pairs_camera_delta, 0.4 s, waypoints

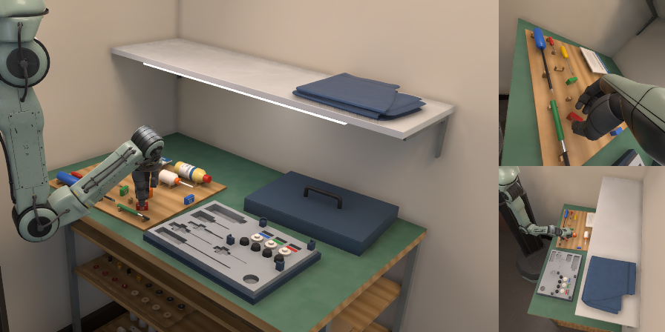R -326 95 1664, -7 91 40, -15 -41 90, 26, tips 20 33 148, 31 78 150, 8 78 150, -14 48 79. Base. Camera 1625, 6 -91 -40

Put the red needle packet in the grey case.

position x=-2 y=+10 z=+5 rotation rx=+0.2 ry=+0.1 rz=+0.0 grip=-4 thumb thumb_x=+0 thumb_y=+2 thumb_z=+0 index index_x=+0 index_y=-2 index_z=+0 middle middle_x=+0 middle_y=-2 middle_z=+0 ring ring_x=+0 ring_y=+0 ring_z=+1 | base forward=+0 left=+0 turn_left=+0.0
